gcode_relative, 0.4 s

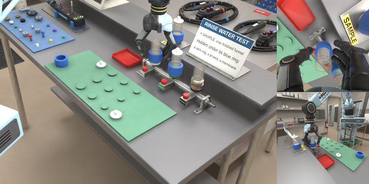R 847 -193 961, -1 0 -100, 49 -87 -1, 65, tips 0 -45 176, 30 42 178, 0 43 178, -30 42 178. Camera -231 -595 1626, 73 32 -60, 42 -91 4

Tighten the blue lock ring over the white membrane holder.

G91 G1 X-0.9 Y-0.8 Z0.1 A0.2 B-0.2 C39.8 S65.0
